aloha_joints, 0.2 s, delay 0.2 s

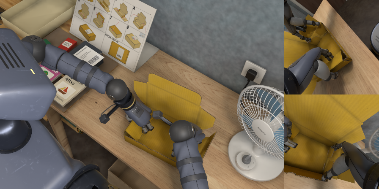R joints 28 36 -47 112 25 -82 51, 491 -157 87, -13 3 -99, 99 1 -13, 96, tips 15 -12 123, 24 106 124, 6 105 126, -10 40 66, -21 39 59. L joints 62 31 -94 102 53 -52 -7, 460 34 51, 18 23 -96, -16 97 21, 52, tips 15 -14 125, 24 -82 126, 6 -80 125, -10 -40 66, -21 -39 60. Torso joints 736. Base. Camera -30 -393 1116, 46 38 -80, 64 -77 1
[1.080, 0.536, -1.639, 1.774, 0.919, -0.901, -0.119, 0.54, 0.015, -0.014, 0.125, 0.024, -0.082, 0.126, 0.006, -0.080, 0.125, -0.010, -0.040, 0.066, -0.021, -0.039, 0.060, 0.493, 0.633, -0.812, 1.947, 0.428, -1.433, 0.887, 1.00, 0.015, -0.012, 0.123, 0.024, 0.106, 0.124, 0.006, 0.105, 0.126, -0.010, 0.040, 0.066, -0.021, 0.039, 0.059, 0.736, 0.000, 0.000, 0.000]

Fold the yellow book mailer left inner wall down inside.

[1.068, 0.530, -1.653, 1.748, 0.913, -0.910, -0.124, 0.49, 0.015, -0.020, 0.125, 0.024, -0.083, 0.126, 0.006, -0.081, 0.125, -0.010, -0.040, 0.066, -0.020, -0.039, 0.059, 0.497, 0.623, -0.816, 1.905, 0.464, -1.439, 0.870, 1.00, 0.015, -0.012, 0.123, 0.024, 0.106, 0.125, 0.005, 0.105, 0.127, -0.010, 0.040, 0.067, -0.021, 0.039, 0.060, 0.735, 0.000, 0.000, 0.000]
